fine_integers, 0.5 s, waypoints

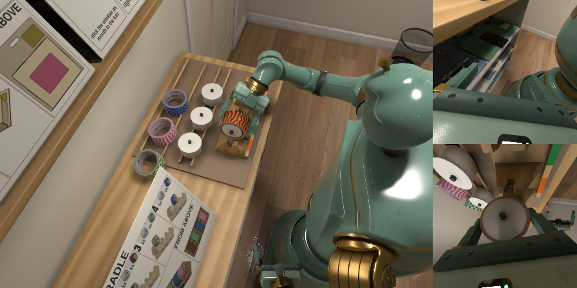R 461 -142 993, 29 64 -71, -92 -3 -40, 94. L 218 160 796, 34 -81 -47, -93 -37 -4, 110. Camera 306 414 1823, 19 -47 -86, -94 -35 -1
46076,-14211,99257,-18317,15221,2612,9376,21762,15991,79597,18938,-13196,11713,11000

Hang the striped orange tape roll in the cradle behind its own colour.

46021,-13941,97506,-18369,15187,2607,8388,21750,15988,79600,18943,-13192,11722,11000
